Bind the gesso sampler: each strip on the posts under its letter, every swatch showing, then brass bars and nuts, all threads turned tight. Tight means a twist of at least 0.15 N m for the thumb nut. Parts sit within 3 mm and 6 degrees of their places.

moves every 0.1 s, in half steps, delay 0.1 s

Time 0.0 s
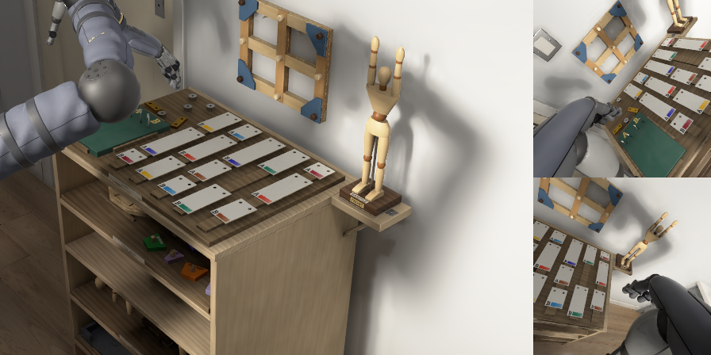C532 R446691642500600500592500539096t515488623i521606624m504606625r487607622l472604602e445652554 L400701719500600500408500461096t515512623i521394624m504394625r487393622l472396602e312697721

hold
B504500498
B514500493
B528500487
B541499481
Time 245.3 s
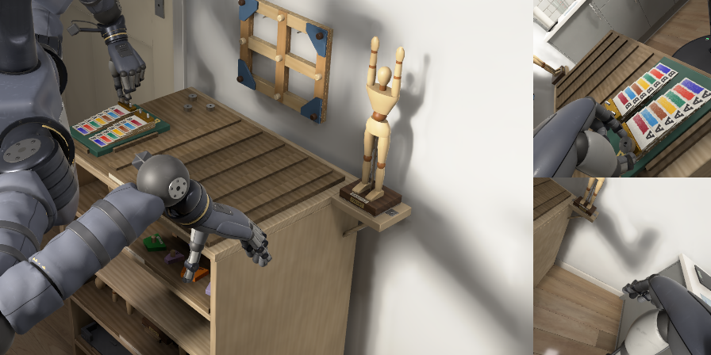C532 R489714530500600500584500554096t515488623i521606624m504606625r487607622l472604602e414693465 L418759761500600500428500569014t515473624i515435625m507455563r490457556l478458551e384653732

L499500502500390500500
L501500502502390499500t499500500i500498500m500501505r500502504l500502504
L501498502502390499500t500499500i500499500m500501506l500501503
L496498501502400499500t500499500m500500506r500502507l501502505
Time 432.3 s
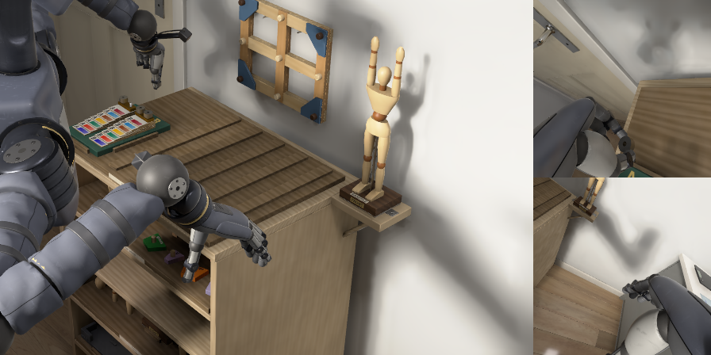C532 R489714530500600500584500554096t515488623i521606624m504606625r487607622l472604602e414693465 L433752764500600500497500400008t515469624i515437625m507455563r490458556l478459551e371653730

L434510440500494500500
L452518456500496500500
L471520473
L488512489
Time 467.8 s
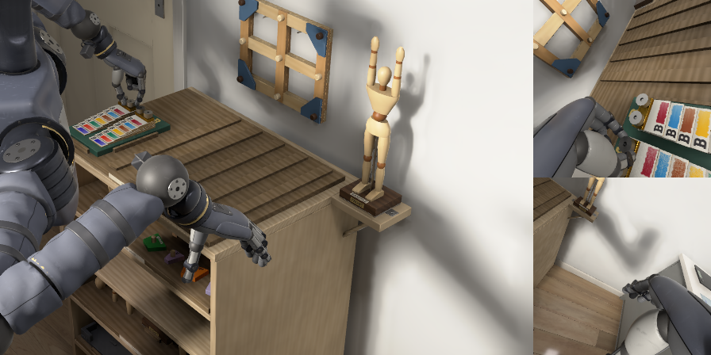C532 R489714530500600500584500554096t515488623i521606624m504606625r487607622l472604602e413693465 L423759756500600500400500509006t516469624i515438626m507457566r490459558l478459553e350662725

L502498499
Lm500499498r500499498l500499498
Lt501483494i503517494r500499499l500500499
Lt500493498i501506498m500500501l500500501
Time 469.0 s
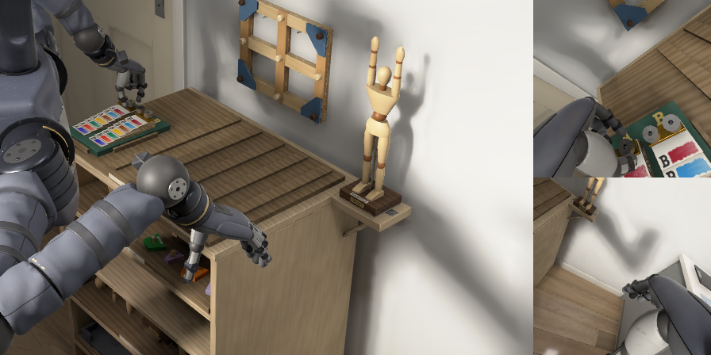C532 R489714530500600500584500554096t515488623i521606624m504606625r487607622l472604602e413693465 L424759756501600500456500410015t515475625i515432626m506457570r490459562l479460556e372642724

L496500501501392502500m500499503r500500502l500500502
L498500499501422502500m500500502r500500502
L498502499500466500500t500499500m500500502
Lr499500502l500500501
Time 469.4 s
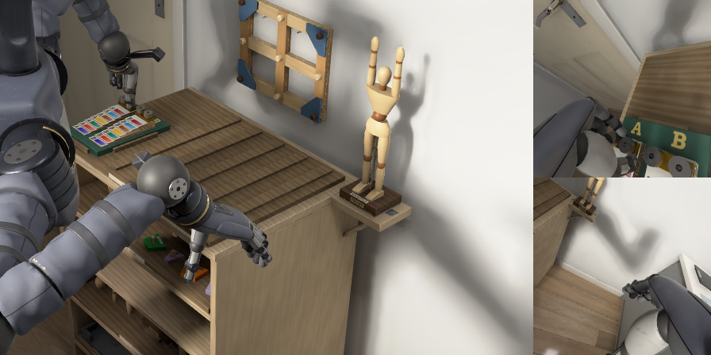C532 R489714530500600500584500554096t515488623i521606624m504606625r487607622l472604602e414693465 L423759756500600500500500400015t515474625i515432626m506457573r490459564l478460558e383642726

hold
Lt500498500i500503500r500501502l501501502
Lt500494500i500506500l501501501
L502500499498502501500i500506500
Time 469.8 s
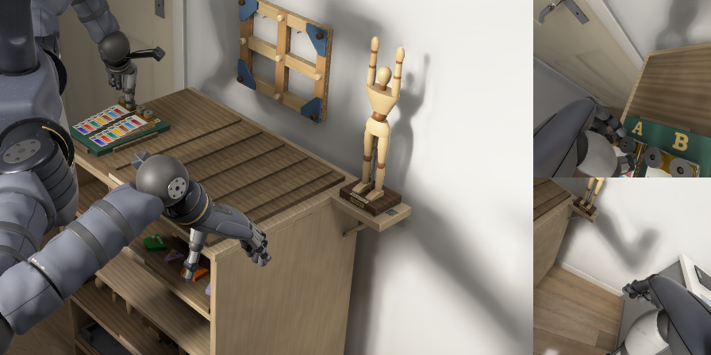C532 R489714530500600500584500554096t515488623i521606624m504606625r487607622l472604602e414693465 L423759756500600500500500400010t515471625i515436626m506457574r490460566l479461560e383642726

Lt499500500i500507500
L498498501500502500500t500496499i500504499
Lt501488496i502511496m500500498r500499498l500500498
L500500500500502500500t502480494i503517493m500500497r500500497
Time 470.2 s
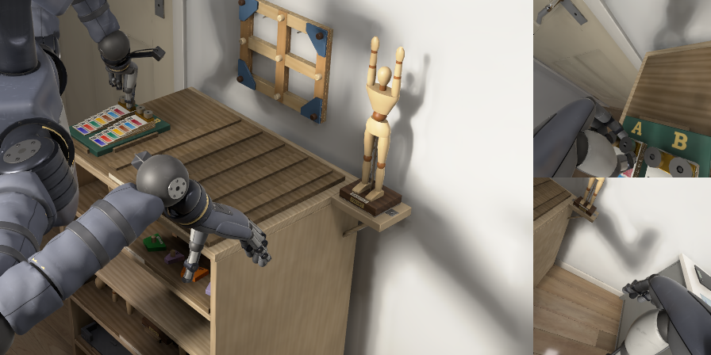C532 R489714530500600500584500554096t515488623i521606624m504606625r487607622l472604602e414693465 L423759756500600499499499400008t515470625i515438626m506457574r490460566l479461559e383641725

L501500502502534499500t502479493i503519493m500500497r500500497l501500497e488494495
L503498503502578499500i503519493m500500497r500500497
L502498501500604500500t502479493m500500497r500500497l501499497
L502498501500610500500m500500497r500500497
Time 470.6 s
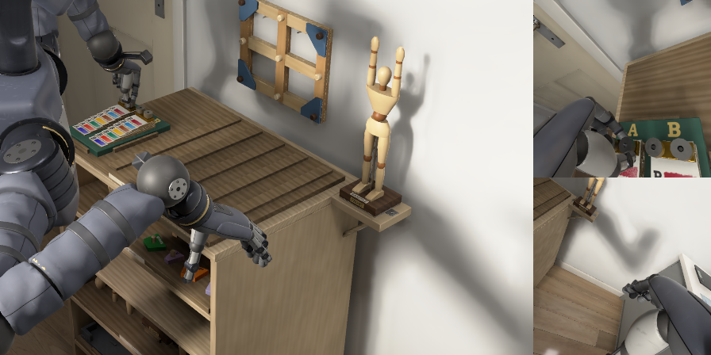C532 R489714530500600500584500554096t515488623i521606624m504606625r487607622l472604602e414693465 L423759756500600500452500412007t515470624i516439625m506457570r490460562l479461556e374641724

L502498499500608500500m500500497r500500497l500500498
L500498500500606500500m500500497r500500497l500500498
L500500500500606500500
L502500499500608500500m500500497r500499498l500499498
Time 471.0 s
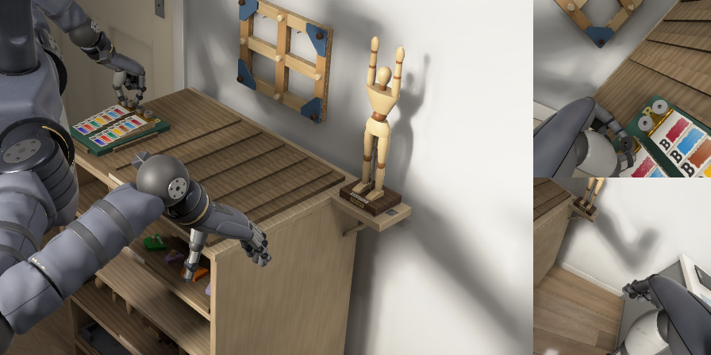C532 R489714530500600500584500554096t515488623i521606624m504606625r487607622l472604602e414693465 L424759756500600500403500474007t516469624i516439625m507456566r491460558l479460553e354653723

L500498500499582498500
L500498500499536498500
L499498498500508500500t500480493m500499499r499499499l500499499
hold
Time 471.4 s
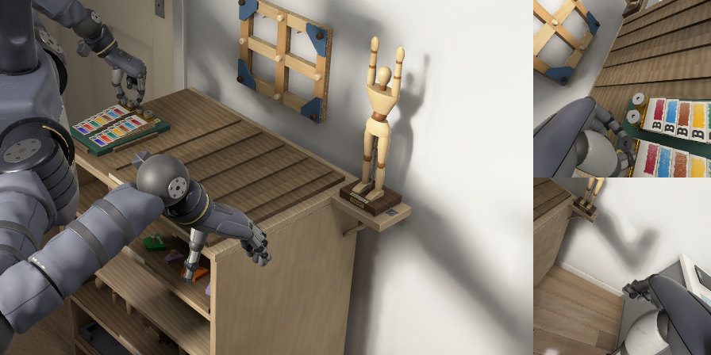C532 R489714530500600500584500554096t515488623i521606624m504606625r487607622l472604602e414693465 L424759756500600500401500511007t517469624i516438625m507456564r490459557l479459551e351661725

Lt500481494m500499499
Lt500491497i501509497
L500500500498498501500t501500500i500499500m500501501r501500500l500501500
L500500500500470500500t501502500i500499500m500501501
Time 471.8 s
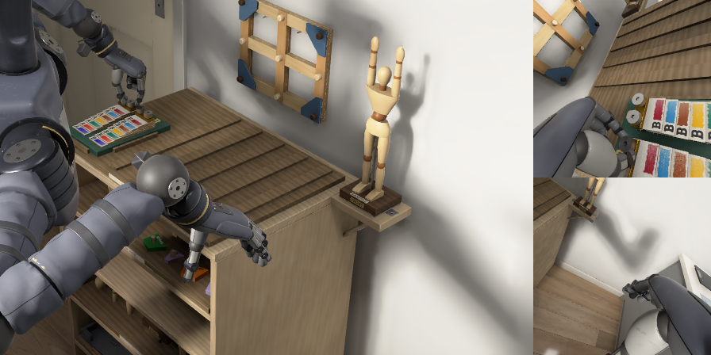C532 R489714530500600500584500554096t515488623i521606624m504606625r487607622l472604602e414693465 L423759756500600500401500510008t516469624i515437626m507456563r490459556l478459551e351661725

L500500500500426500500t500503500i500498500
L499498498500400500500t500503500i500497500
L502498499500396500500t500503500
L502498499500396500500t500501500i500498500m500500502r499501502l501500501
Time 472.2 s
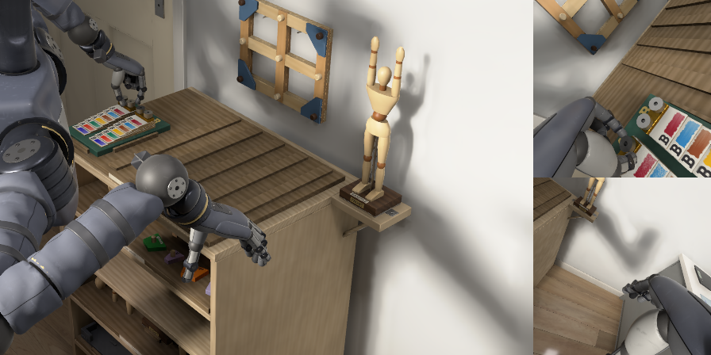C532 R488714530500600500584500554096t515488623i521606624m504606625r487607622l472604602e414693465 L423759756500600499415500448013t516473624i515434626m507456564r491459556l478459551e360647723

L501500502500394500500m500501506r499501504l501501503
L497502503501392502500t499500500m500500506l501502504
L496502501501390502500m500500505r500500506l500501505
L495502497501410502500
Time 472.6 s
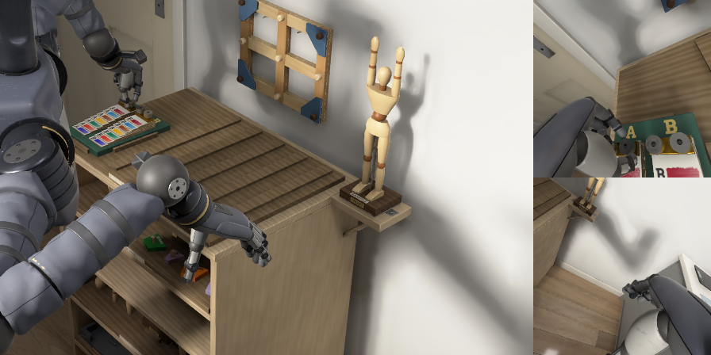C532 R489714530500600500584500554096t515488623i521606624m504606625r487607622l472604602e414693465 L424759756501600500480500402014t515474624i515433626m507457570r490460561l479461555e381640724

L497502497501454502500m500500502r500500502l500500503
Lm500500502r500500502
Lm500500502l500500502
Lm499500502r500500502
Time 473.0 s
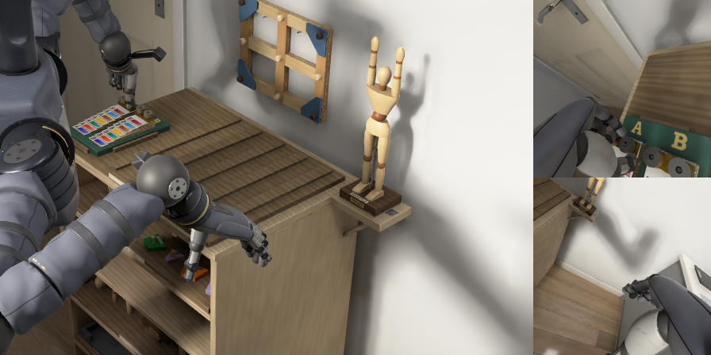C532 R489714530500600500584500554096t515488623i521606624m504606625r487607622l472604602e414693465 L423759756500600500500500400014t515474624i515433626m507457573r490460565l479461559e384641726

Lt500495500i500506500
hold
Lt500495500i500506500
L498500501500502500500t500497499i500504499
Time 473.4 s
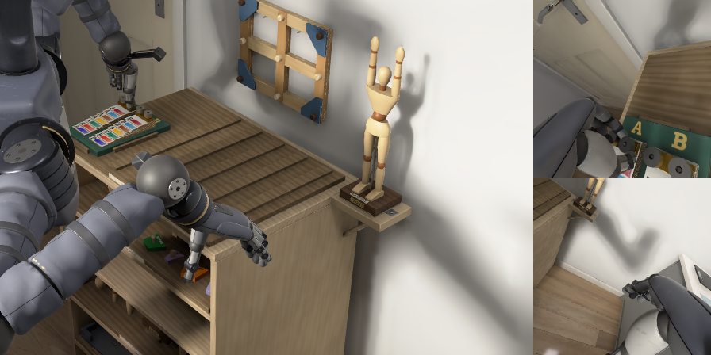C532 R489714530500600500584500554096t515488623i521606624m504606625r487607622l472604602e414693465 L423759756500600500500500400009t515471625i515437626m506457574r490460566l478461559e384641726

Lt501490497i502511496m500500498r500500498l501500498
L500500500500502500500t501483494i503518493m501500497r500500497
L501500502500522500500t501480493i503519492r500500497l501500497
L502498501499564498500i503519493m500500497r500500497
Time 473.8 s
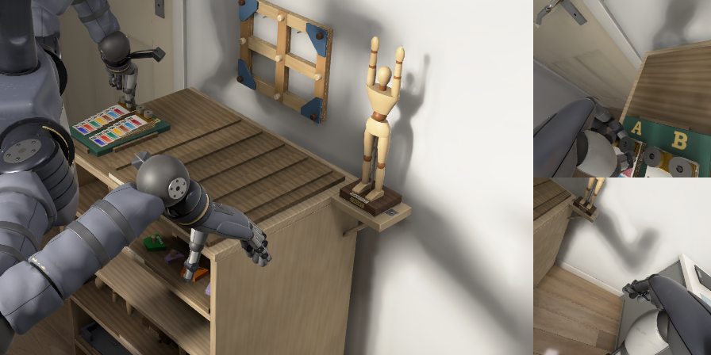C532 R489714530500600500584500554096t515488623i521606624m504606625r487607622l472604602e414693465 L423759756500600500492500400007t515470624i516439625m507457571r490460563l479461557e383641725

L502496501499598498500t502480494m500500497r500500497l501500498
L502498501502610499500m500500497r500500497l500500498
L502498501502610499500m500500497r500500497l500500498
L502498499500610500500
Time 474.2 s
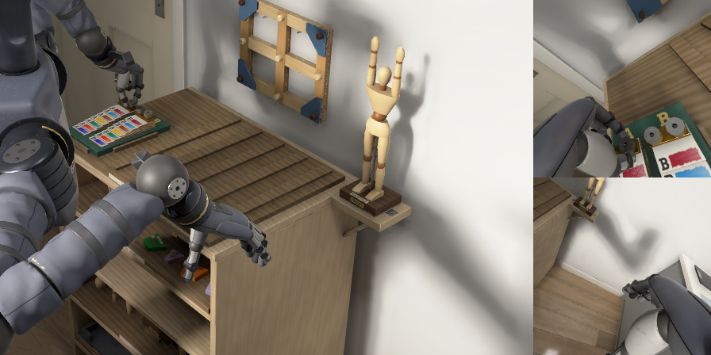C532 R489714530500600500584500554096t515488623i521606624m504606625r487607622l472604602e414693465 L424759756500600500425500434007t515470624i516440625m507457568r490460560l479461554e365645723

L499500498500610500500t502479493m500500497r500499497l500499498
L499500498500610500500
L499498498500588500500
L500498500498546499500t501481494m500499498r499499499l500499499
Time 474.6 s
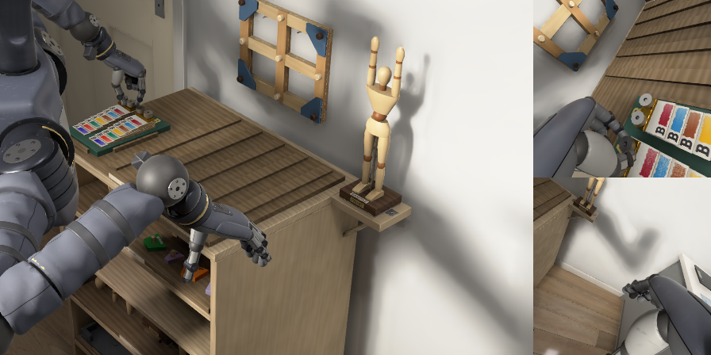C532 R489714530500600500584500554096t515488623i521606624m504606625r487607622l472604602e414693465 L424759756500600500400500509007t516469624i516438625m507457565r490459557l479460552e351660725

Le495516504
L501498498500500500500
Lm500499499r500499499l500499499
hold
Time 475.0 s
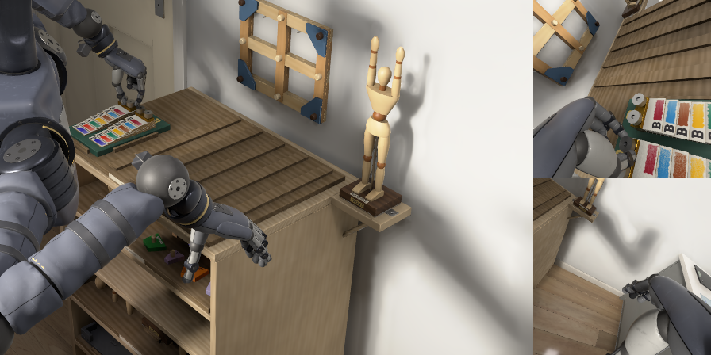C532 R489714530500600500584500554096t515488623i521606624m504606625r487607622l472604602e413693465 L424759756500600500401500511007t516469624i516438625m507455563r490458557l478459552e350662725

Lt500489497i501511497
Lt500499500i500501500m500501501r500501501l500501501
L500500500500478500500t500501500i500499500
L500500500500434500500t500502500i500498500
L500500500500404500500t500503500i500497500
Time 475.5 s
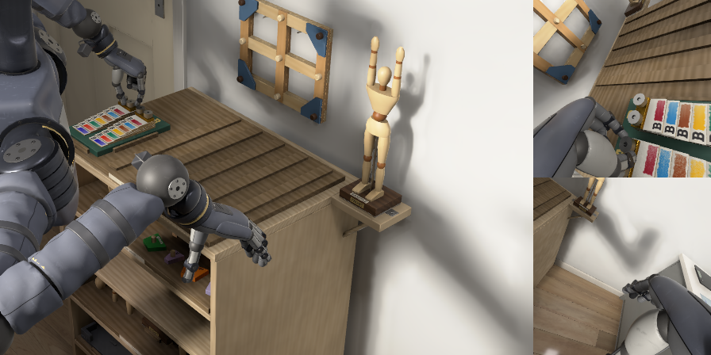C532 R489714530500600500584500554096t515488623i521606624m504606625r487607622l472604602e414693465 L424759756500600500400500497010t516471625i516437626m507456563r490459557l478459552e351657724

L500498500500398500500t501503500i500497500
L502498499500398500500e592430500
L501500502500394500500t500501500m500501504r500500503l501500502
L497502503501390502500m500500506r500501504l500500503
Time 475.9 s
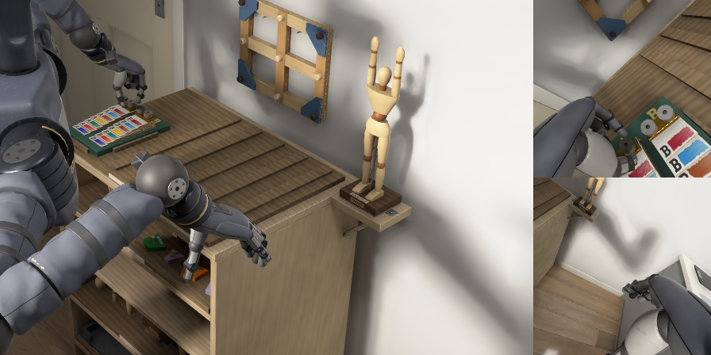C532 R489714529500600500584500554096t515488623i521606624m504606625r487607622l472604602e414693465 L424759756501600499431500428015t516474625i516433626m507456564r490459557l478459552e369642723

L496502501501390502500i499499500m500500506l500501503
L496502499501404502500m500500502r500500502l500500502e565504514
L495500497501444502500m500500502r500500502
L498500499t499499500m500500502r500500502l501500502
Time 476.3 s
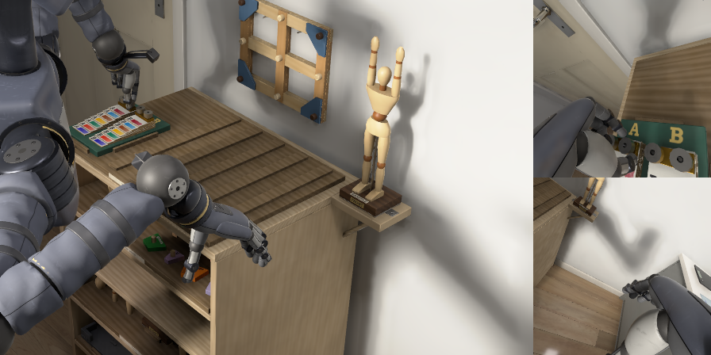C532 R489714530500600500584500554096t515488623i521606624m504606625r487607622l472604602e414693465 L423759756500600500497500400015t516474625i515432626m507457570r490460561l478460556e383642726

Lr500500502
Lt499500500m499500502r500500502l500500502
Lt500494500i501507500m499500503r500500503l501501503
Li500507500
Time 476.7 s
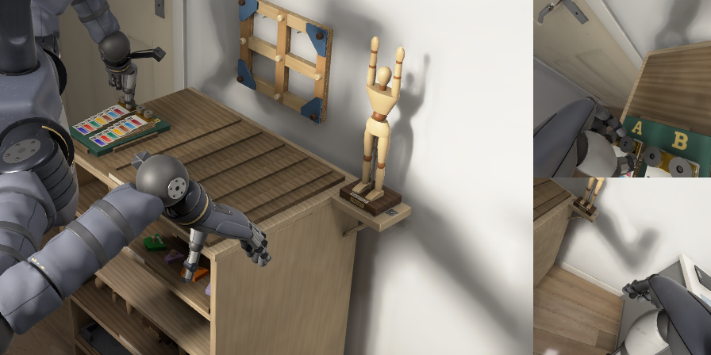C532 R489714530500600500584500554096t515488623i521606624m504606625r487607622l472604602e414693465 L423759756500600500500500400014t515474625i515432626m506457572r490460564l478460558e383642726

Li500508500
L500500500500502500500t500495499i500506498
Lt501488496i502513495m500500498r500500498l500500498
L500500500500502500500t502480493i504520492m500500497r500500497
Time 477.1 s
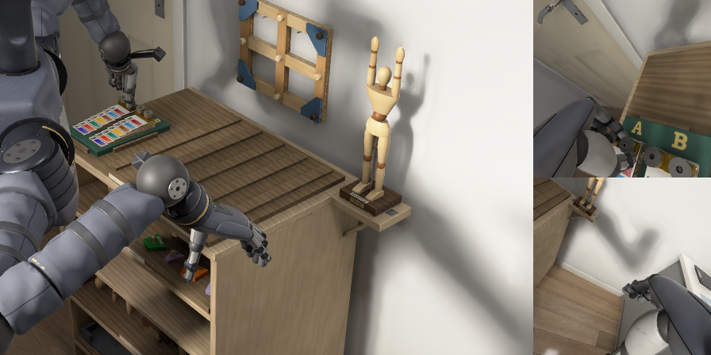C532 R489714530500600500584500554096t515488623i521606624m504606625r487607622l472604602e414693465 L423759756500600500499500400008t515470625i515438626m506456574r490460566l479461559e383642726

L501500502500516500500t502480493r500500497l501500497
L502498501499556498500t502479493i503520492m500500497r500500497
L503498503499592498500m500500497r500500497l501500497
L502498501502608499500m500500497r500500497
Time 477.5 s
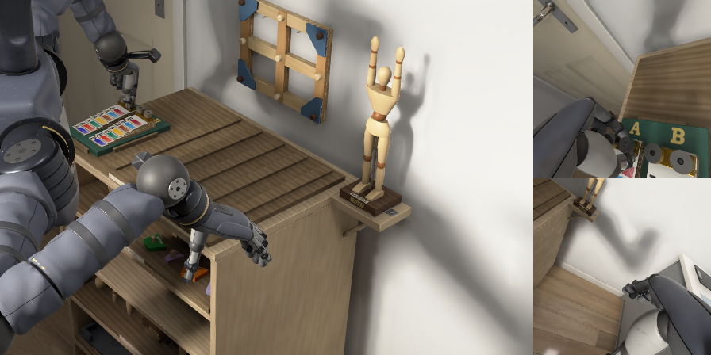C532 R489714530500600500584500554096t515488623i521606624m504606625r487607622l472604602e414693465 L423759756500600499462499408007t514470624i516439625m506456570r490460562l479461556e376641724

L502498499502610499500i503519493m500500497r500500497l500500498
L502498499500610500500m500500497r500499497l500500498
L500498500500610500500
L500500500500610500500m500500497r500499498l500499498
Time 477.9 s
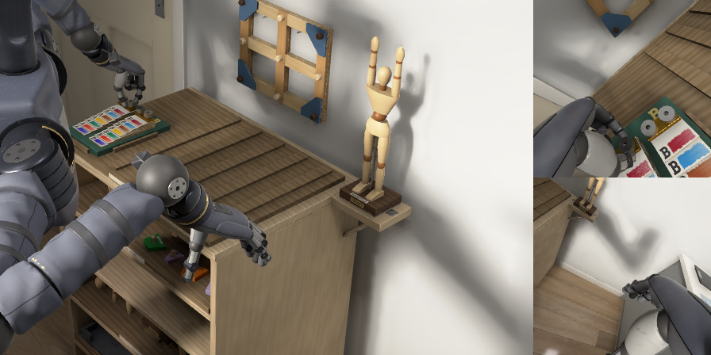C532 R489714530500600500584500554096t515488623i521606624m504606625r487607622l472604602e414693465 L424759756500600500410500457007t515470624i515439625m506456567r490460559l479461553e355652723

L500500500500596500500e460578514
L500498500500554500500
Lm500499498r499499499l500499499
L501498498498502501500
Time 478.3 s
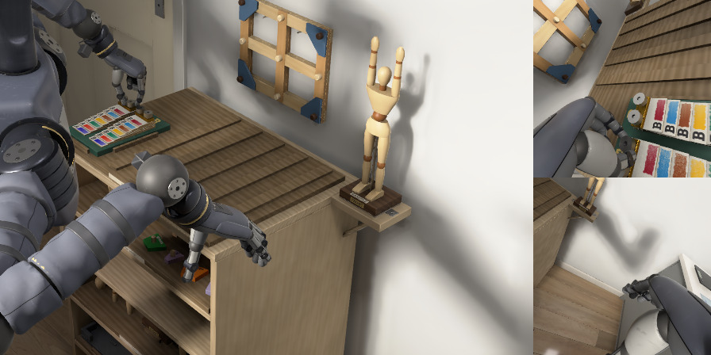C532 R489714530500600500584500554096t515488623i521606624m504606625r487607622l472604602e414693465 L424759756500600500401500511007t517469624i515438626m506456564r490459557l479460552e350662725

hold
Lt500480493i504521492r500498499l500499499
hold
hold
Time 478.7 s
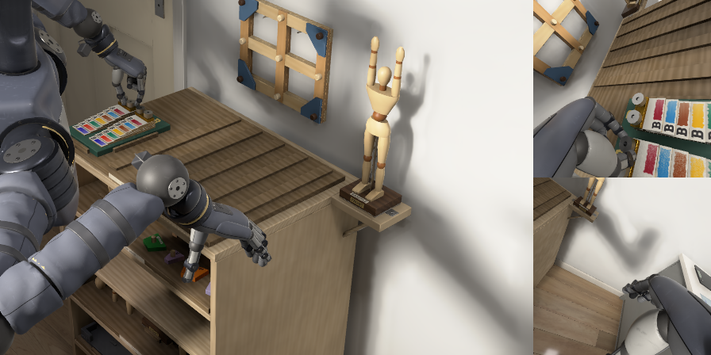C532 R489714530500600500584500554096t515488623i521606624m504606625r487607622l472604602e414693465 L424759756500600500401500511007t516469624i516439626m506455563r490457556l478458551e351662725

hold
hold
Lt501487496i501514495
L499498498500492500500t500497499i500503499
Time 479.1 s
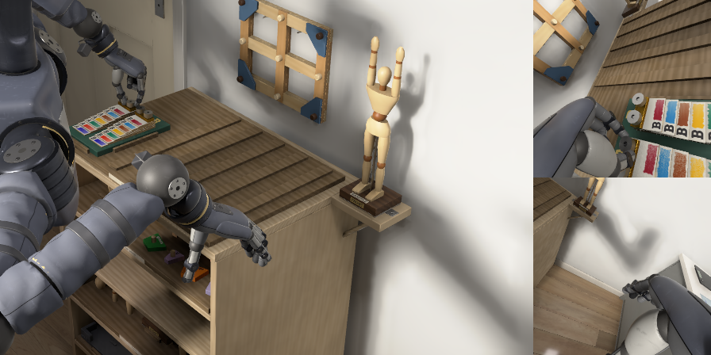C532 R489714530500600500584500554096t515488623i521606624m504606625r487607622l472604602e414693465 L424759756500600500401500511007t515469624i517438626m506455563r490457556l478458551e351662725

L499498498500452500500t500501500i500499500
L499498498500412500500t500502500i500498500
L499498498502398499500t501503500i500497500
L502498499502398499500t501504500i500496500m500500501r500501501l500500501
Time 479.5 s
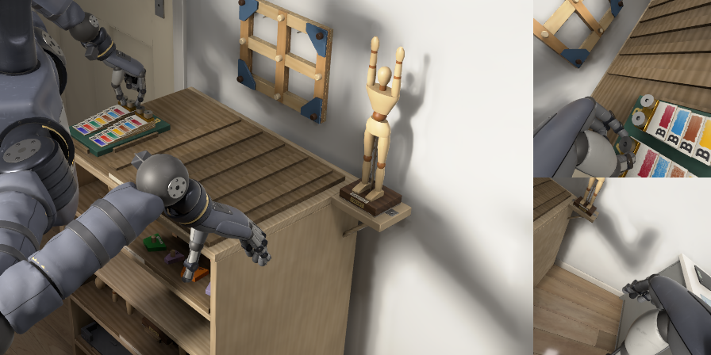C532 R488714530500600500584500554096t515488623i521606624m504606625r487607622l472604602e414693465 L423759756500600499406500467012t514472624i517435626m506455563r490457556l478458551e357650723

L501500502500396500500t501503500i500497500m500501505r500502504l500502504e595442505
L499502502500392500500t500501500i499498500m500500506r500501503l500501503
L496502501501390502500m500500506r500502506l500501504
L496500501501392502500m500500503r500501504e575500513
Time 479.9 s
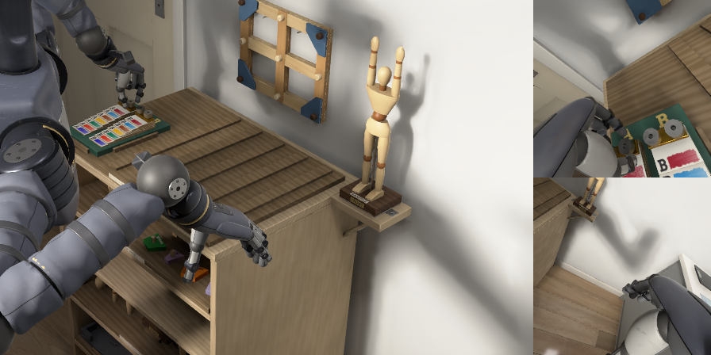C532 R489714530500600500584500554096t515488623i521606624m504606625r487607622l472604602e413692465 L424759756501600499458500409016t515475624i516432626m506456568r490458559l478459554e377641725

L496500499501426502500m500500502r500500504l501502504
Lm500500502r500500502
L498500501500496500500m500500502r500500502l501501503
L498500501500500500500m500500502r500500502
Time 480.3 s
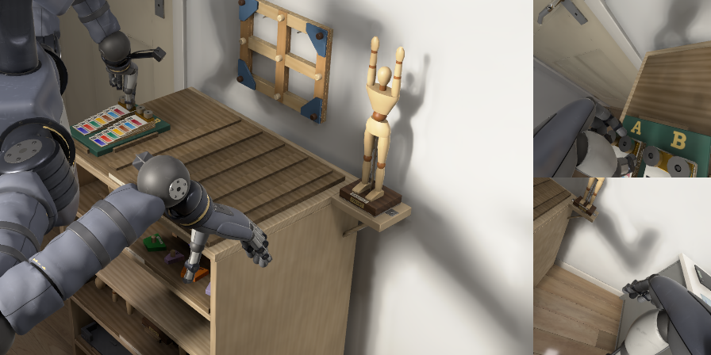C532 R489714530500600500584500554096t515488623i521606624m504606625r487607622l472604602e414693465 L423759756500600500500500400016t515475624i516432626m506456571r490459564l478461558e382642726

Lm500500502r500500502
Lt500497500i499504499m500500502
Lt500495500i500507499
Lt500495500i500506500
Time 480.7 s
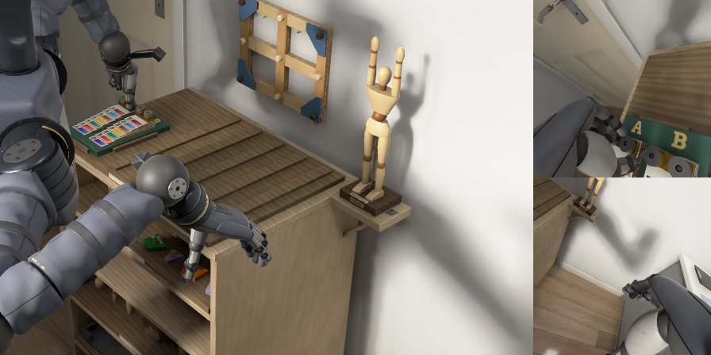C532 R489714530500600500584500554096t515488623i521606624m504606625r487607622l472604602e414693465 L423759756500600500500500400013t515473624i515434625m506456573r490459566l479461559e382642726

L501500502500502500500t500496500i500502500
L500500500t500501500
Lt501494498i501508498r500500499
L500500500500504500500t501486495i502515495m500500497r500500497l500500498
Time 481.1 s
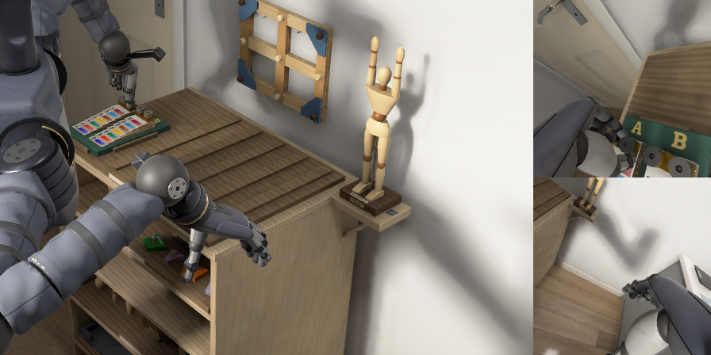C532 R489714530500600500584500554096t515488623i521606624m504606625r487607622l472604602e414693465 L423759756500600500499500400010t515471625i515436626m506456574r490459566l479461559e382642726

L501500502500538500500t501480493i503520492l501500497
L502498501499582498500i503519493m500500497r500500497
L502498501499604498500t502481494m500500497r500500497l501499497
L502498499500610500500m500500497r500500497
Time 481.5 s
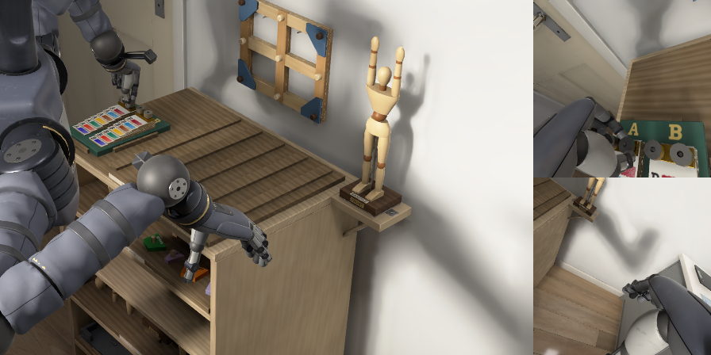C532 R489714530500600500584500554096t515488623i521606624m504606625r487607622l472604602e414693465 L423759756500600499451500413007t515470624i515439625m506456570r490459562l479461556e373642724

L502498499502610499500m500500497r500500497l500500498
L501500498500610500500m500500497r500500497l500500498
L501500498500610500500
L501500498500608500500m500500497r500499497l500499498e445586512
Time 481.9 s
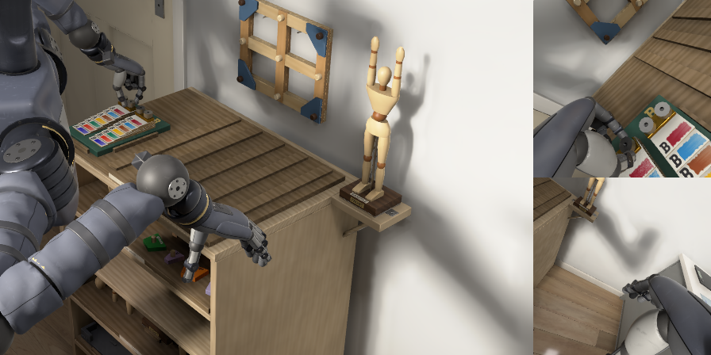C532 R489714530500600500584500554096t515488623i521606624m504606625r487607622l472604602e414693465 L424759756500600500405500468007t516469624i515439625m506456567r490459559l479460553e353654723

L501498498500572500500
L499498498498528501500m500500497
Lm500499498r499499499l500499499
hold
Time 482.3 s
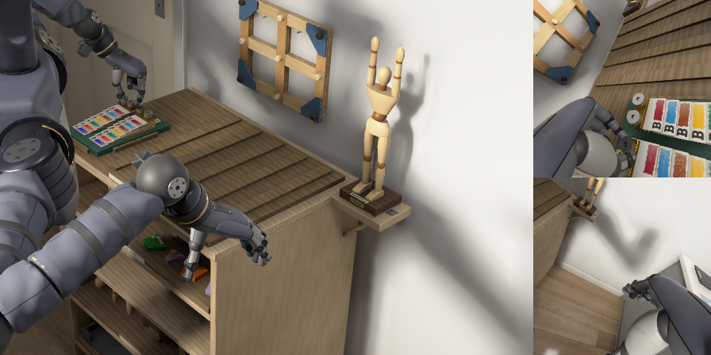C532 R489714530500600500584500554096t515488623i521606624m504606625r487607622l472604602e413693465 L424759756500600500401500511007t516469624i515439625m507455563r490459557l479460552e351661725

L499500498499500498500t500484495i503516495
Lt500493498i501507498
L502498499500496500500t500501500i500499500m500501501r501501500l500501501
L502500499500462500500t501502500i500499500
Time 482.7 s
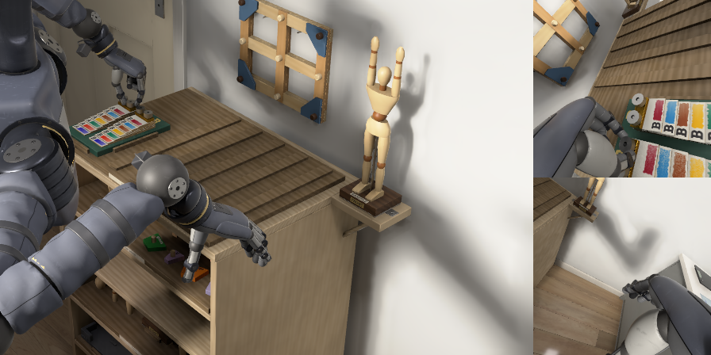C532 R489714530500600500584500554096t515488623i521606624m504606625r487607622l472604602e413693465 L424759756500600500401500510009t516469624i515438625m507455563r490458556l478459551e350661725

L500500500500418500500t501503500i500498500
L499498498500396500500t501502500i500497500
L502498499500394500500
L502500501500392500500i500498500m500500501r500500501l501500501e597438505
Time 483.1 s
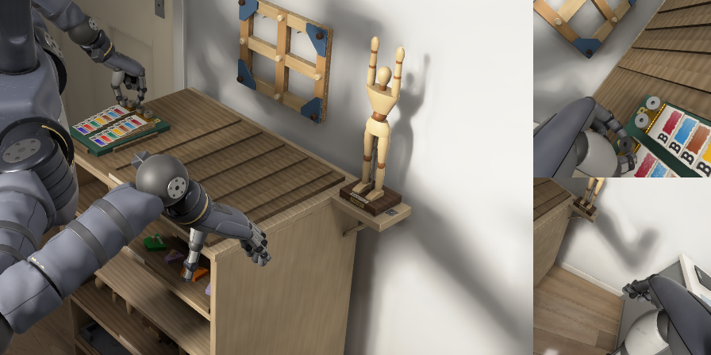C532 R488714530500600500584500554096t515488623i521606624m504606625r487607622l472604602e414693465 L424759756500600499412500452013t516473624i515435625m507456564r491459557l478460552e362646723

L499500502500390500500t499501500m500501505r499500504l501502502
L494502502501390502500t499500500m500500506r500501503l501502503
L496502501501392502500m500500502e577500515
L498502499501424502500m500500502r500500502l500500502
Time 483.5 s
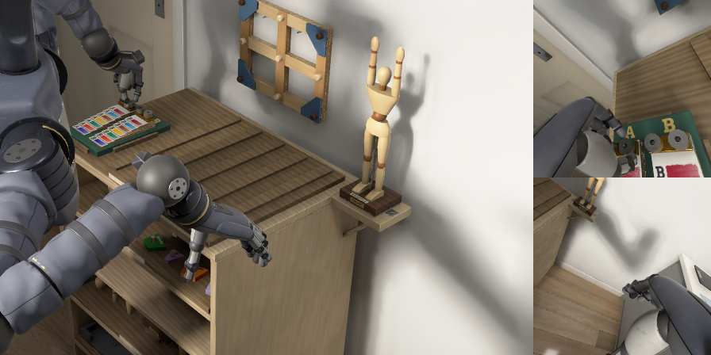C532 R489714530500600500584500554096t515488623i521606624m504606625r487607622l472604602e413693465 L423759756501600500486500401015t516474624i515433626m507456569r491460560l479462555e380641725

L498500499501468502500m500500502r500500502
Lm499499503l500499504
L498500501500500500500m500500502r500500502
L500500500t500499500i500502500m500500504r499500504
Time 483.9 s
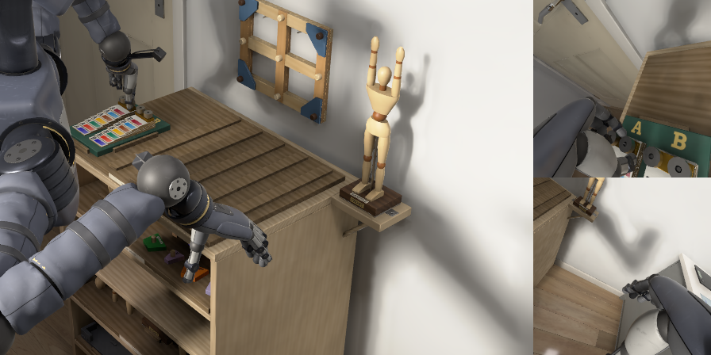C532 R489714530500600500584500554096t515488623i521606624m504606625r487607622l472604602e414693465 L423759756500600500500500400015t515474624i515433626m506456571r491460562l479461558e382642726

Lt500495500i500505500
Li500505500
L500500500500502500500t499496500i500505500r500500501
Lt500499499i500503499
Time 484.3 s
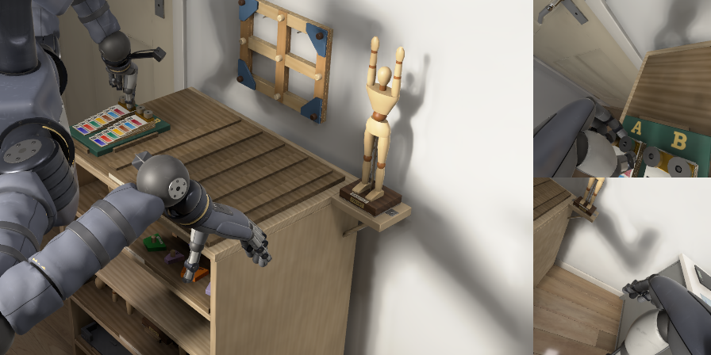C532 R489714530500600500584500554096t515488623i521606624m504606625r487607622l472604602e414693465 L423759756500600500500500400010t515471624i515436626m506456574r490460566l478461559e382642726

Lt500491498i501510497m500500498r500500499l500500499
L500500500500502500500t502484495i503517494m500500497r500500497l501500497
L501500502500534500500t502481494i504520493m500500497
L502498501500578500500i503519493m500500497r500500497l501499497
